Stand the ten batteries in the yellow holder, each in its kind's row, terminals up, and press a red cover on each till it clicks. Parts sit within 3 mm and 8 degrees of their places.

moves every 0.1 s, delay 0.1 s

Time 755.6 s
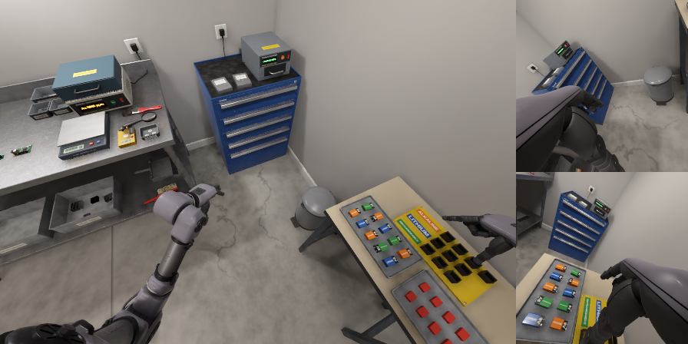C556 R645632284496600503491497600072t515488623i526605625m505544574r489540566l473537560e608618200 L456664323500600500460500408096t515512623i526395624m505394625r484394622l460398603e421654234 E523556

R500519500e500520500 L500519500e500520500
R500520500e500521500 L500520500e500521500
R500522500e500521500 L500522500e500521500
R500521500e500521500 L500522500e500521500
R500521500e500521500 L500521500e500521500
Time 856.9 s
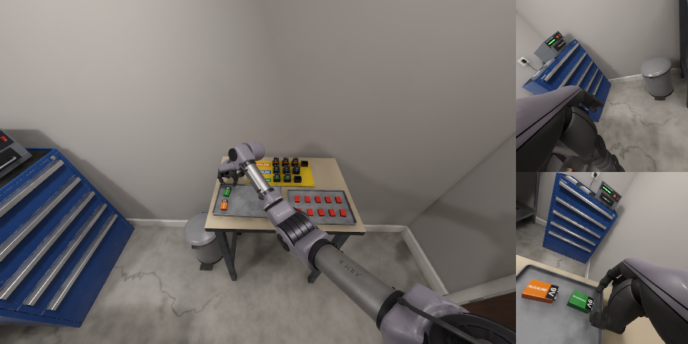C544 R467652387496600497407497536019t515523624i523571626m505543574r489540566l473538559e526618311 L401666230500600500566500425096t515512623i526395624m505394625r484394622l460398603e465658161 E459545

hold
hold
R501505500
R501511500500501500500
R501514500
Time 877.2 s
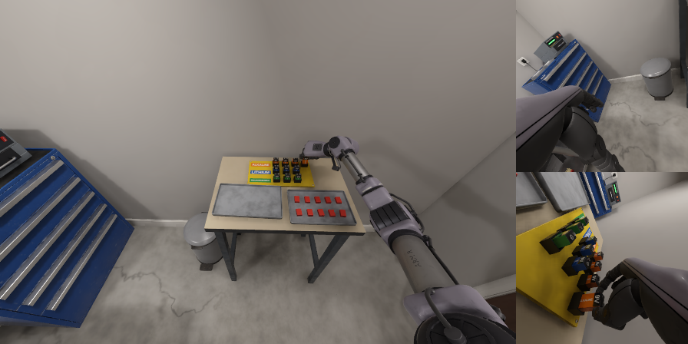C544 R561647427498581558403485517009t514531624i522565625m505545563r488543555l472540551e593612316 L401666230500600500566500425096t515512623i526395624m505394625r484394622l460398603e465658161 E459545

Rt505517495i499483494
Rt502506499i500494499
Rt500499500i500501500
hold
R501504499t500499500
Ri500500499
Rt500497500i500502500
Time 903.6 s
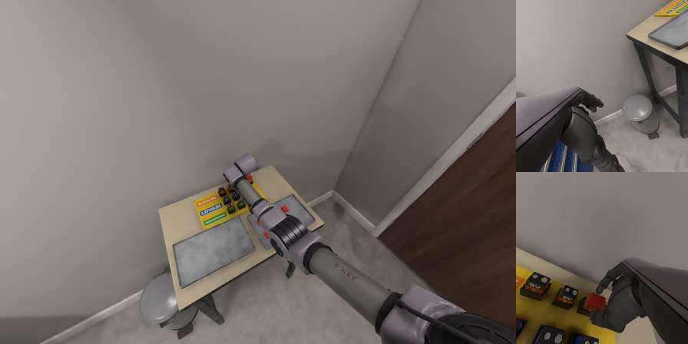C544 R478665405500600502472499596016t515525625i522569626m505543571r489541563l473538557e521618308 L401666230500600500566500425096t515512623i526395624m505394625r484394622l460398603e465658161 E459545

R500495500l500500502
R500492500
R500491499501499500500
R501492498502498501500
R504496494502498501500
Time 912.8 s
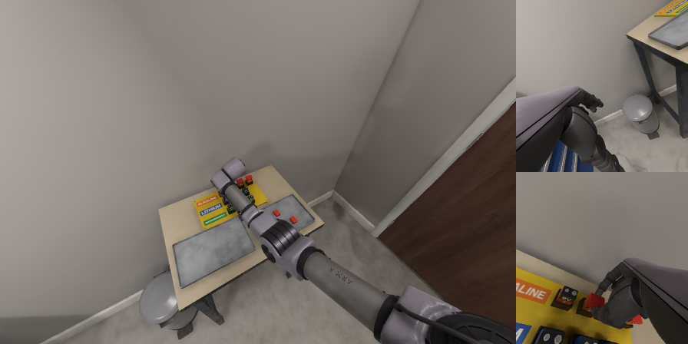C544 R468665399500600502473498596007t514531624i522561625m505545563r488543555l472540551e515618304 L401666230500600500566500425096t515512623i526395624m505394625r484394622l460398603e465658161 E459545

hold
Rt502509498i499492498
Rt501503499i500497499
Rt500499500i500501500
hold
Rt500499500
R500501500t500499500i500501500
Rt500497500i500503500
Rt500495500i500505500m500499503r500499503l500499502
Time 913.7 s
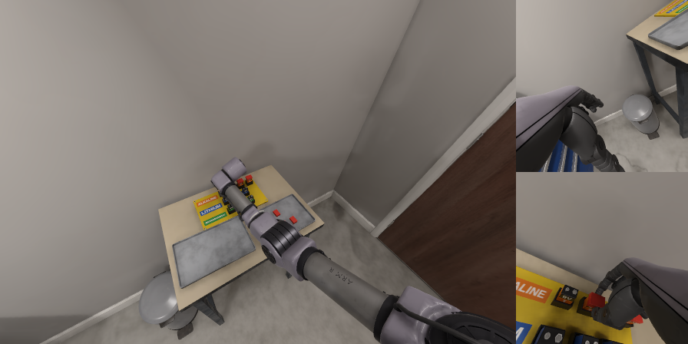C544 R468665399500600502473498596010t514530624i522564626m505545563r488543555l472540551e515618304 L401666230500600500566500425096t515512623i526395624m505394625r484394622l460398603e465658161 E459545

Rm500500506r500497506l501498505
Ri500502500m500500506r500498507l501498506
R500499500t501499500m500500506r500498506l500499505
R500495500m500499505r500500505l500500504
R500491500m500499504r500500503
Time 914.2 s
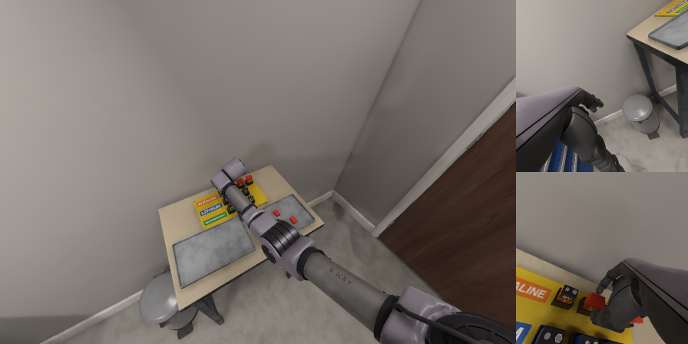C544 R468665399500600502473498596017t515525624i522568626m505545570r489540563l473538557e515618304 L401666230500600500566500425096t515512623i526395624m505394625r484394622l460398603e465658161 E459545

R500490500501499501500r500500502
R501492498501498501500
R504496493502498501500m500500501
R505498490502498501500
R506501488502498501500
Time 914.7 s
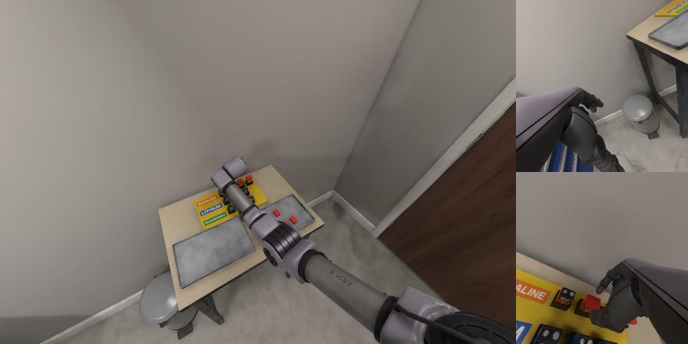C544 R468661397499600504471496596016t515525624i522568626m505544574r489540566l473538559e517622302 L401666230500600500566500425096t515512623i526395624m505394625r484394622l460398603e465658161 E459545

R505502489502498501500
R503506493
R501509497
R501511498
R503517496
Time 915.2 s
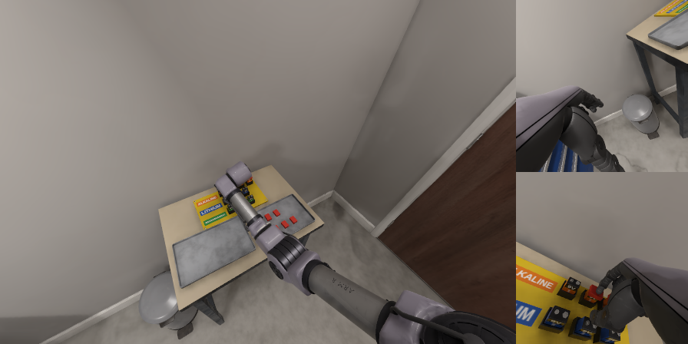C544 R470662393497600507469493595016t515525624i522567625m505544574r489540566l473538559e520629298 L401666230500600500566500425096t515512623i526395624m505394625r484394622l460398603e465658161 E459545

R504524493i500502501
R505530490
R506530489i501504502
R506530489i501505503
Ri501506503
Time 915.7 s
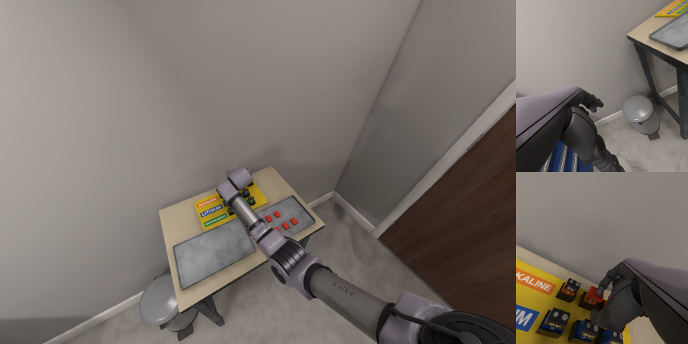C544 R470664393495599511469488594015t515525624i522565624m505544574r489540566l473538559e522632295 L401666230500600500566500425096t515512623i526395624m505394625r484394622l460398603e465659160 E459545

Ri501507503
R506527490i501508503
R504513493i501509504
R502499497494499496500
R504494498496496497500i501508503
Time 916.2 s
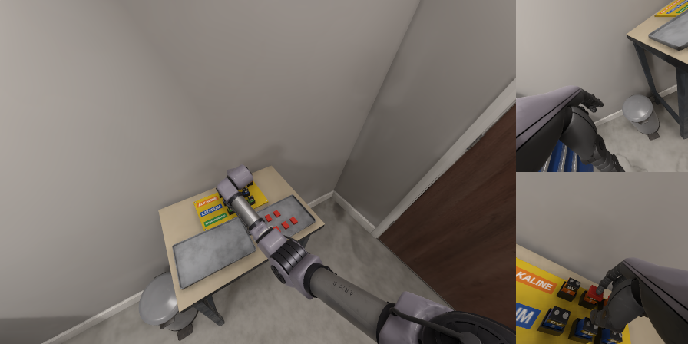C544 R471662393496600508468491594016t515525624i522569627m505544574r489540566l473538559e521630297 L401666230500600500566500425096t515512623i526395624m505394625r484394622l460398603e465658161 E459545

R509493497498491498500
R520493491499483498500i500498499
R530496485499476498500i500495498
R539498480499473499500i500495498
R545499477499471499500i500497499
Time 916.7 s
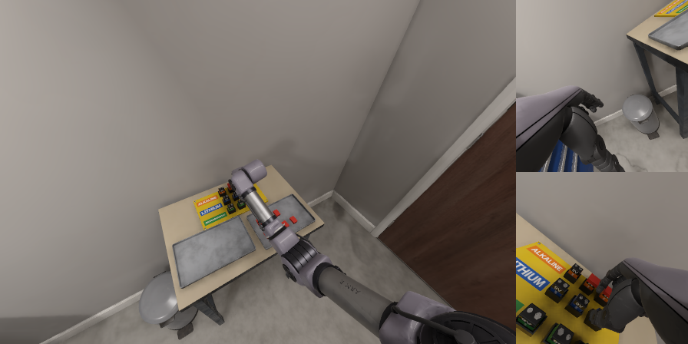C544 R481660388497600505443494582017t515525624i523570626m505544574r489540566l473538559e530635298 L401666230500600500566500425096t515512623i526395624m505394625r484394622l460398603e464658161 E459545

R548501475499470499500
R548502475498471499500
R549502474498471499500
R548503475499472499500
R548504475499471499500
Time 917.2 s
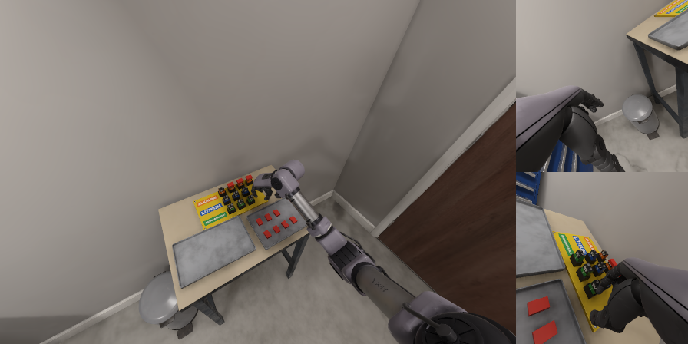C544 R506661374498600503409497541016t515525624i522568626m505544574r489540566l473538559e567641300 L401666230500600500566500425096t515512623i526395624m505394625r484394622l460398603e464658161 E459545

R548505474498471499500
R547505475498471499500
R546507476498470499500
R538510480498472500500
R531512484498475500500
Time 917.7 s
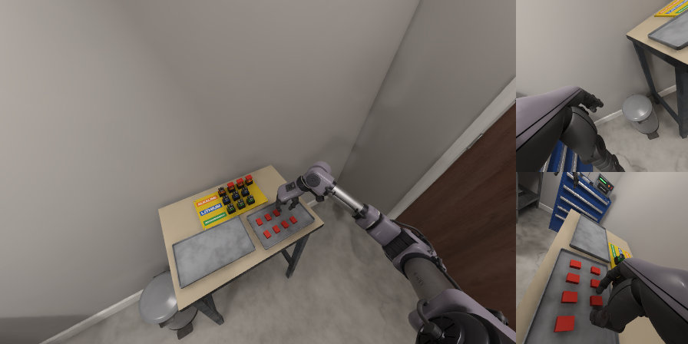C544 R533665360499600501402499482016t515525624i522568626m505544574r489540566l473538559e605622302 L401666230500600500566500425096t515512623i526395624m505394625r484394622l460398603e464658161 E459545

R521513490498482499500
R511512495499491499500
R504508498499496500500
hold
R500500500500500500500
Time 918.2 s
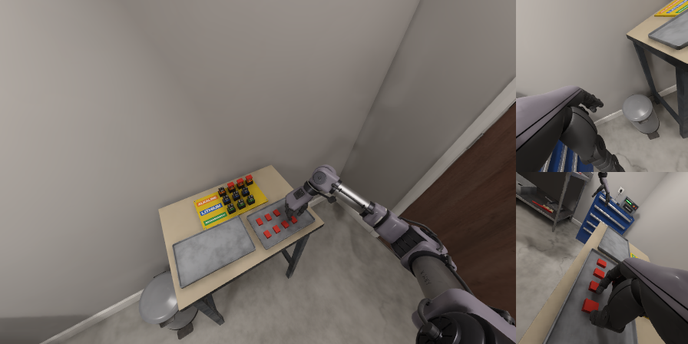C544 R539669357499600499407499464016t515525624i522568626m505544574r489540566l473538559e606621302 L401666230500600500566500425096t515512623i526395624m505394625r484394622l460398603e465658161 E459545

R500500500
hold
R500501500
R500506501
R500511502
R499513501
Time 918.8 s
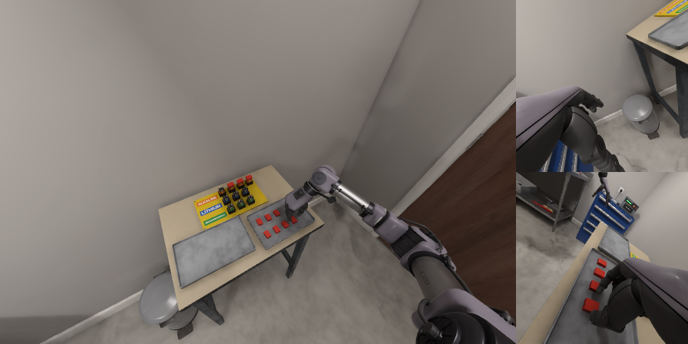C544 R539670357500600500406499465016t515525624i522568626m505544574r489540566l473538559e606622302 L401666230500600500566500425096t515512623i526395624m505394625r484394622l460398603e465658161 E459545

R499513500
R500509500
R500505500t500501500i500498500
Rt500505500i500494500
hold
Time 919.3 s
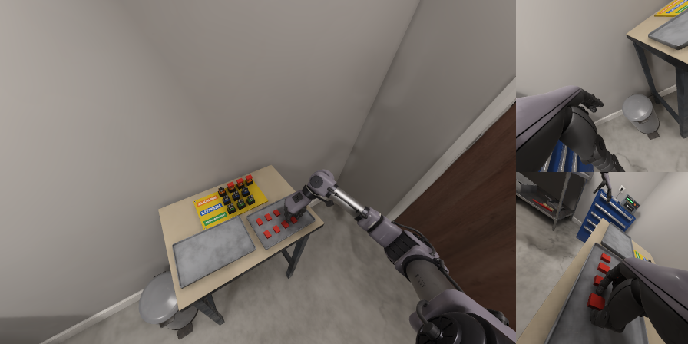C544 R539676357500600500406499465016t515525624i522567626m505544574r489540566l473538559e603626301 L401666230500600500566500425096t515512623i526395624m505394625r484394622l460398603e465658161 E459545

Rt500505500i500494500
Rt500505500i500494500
Rt500505500i500494500
Rt500503499i500496498
Rt501507498i500492497m500500498r500500498l500500499
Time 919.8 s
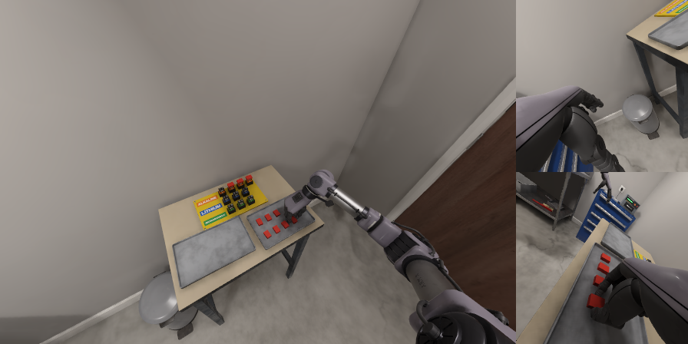C544 R539676357499600500406499465008t515529625i522561627m505544574r489540566l473538559e603626301 L401666230500600500566500425096t515512623i526395624m505394625r484394622l460398603e465658161 E459545

Rt501511496i499488495m500500497r500500497l500500497
Rt501511497m500500497
R500499500t502512497i499488496m500500497r500500497
R498492501500501500500m500500497r500500497l500500498
R494484503500504500500m500500497l500500498
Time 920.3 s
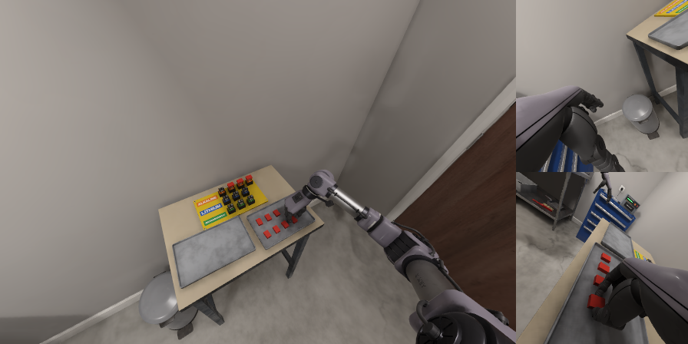C544 R539676357500600500406500465007t514530624i522560625m505544571r489540563l473538556e603626301 L401666230500600500566500425096t515512623i526395624m505394625r484394622l460398603e465658161 E459545

R484478507500512500500m500500497r500500497l500500498
R473477512500520500500m500500497l500501498
R462481516500525501500i499488496m500500497r500501497l500501498
R455485518500527501500
R452489520501527500500m500500497r500501498l500501498
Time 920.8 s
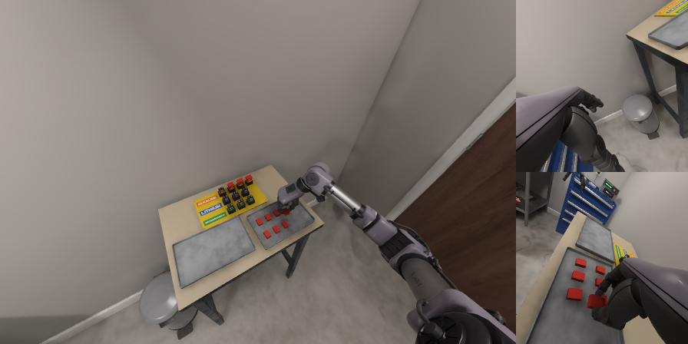C544 R528665362499600500400499491007t514530624i522560626m505544566r489540558l473539553e598628302 L401666230500600500566500425096t515512623i526395624m505394625r484394622l460398603e465658161 E459545

R451491521501526500500
R450494522501526500500
R450495522501525500500t503512497m500501499r500502499l500501499
R451496521501524500500
R452497521501525499500
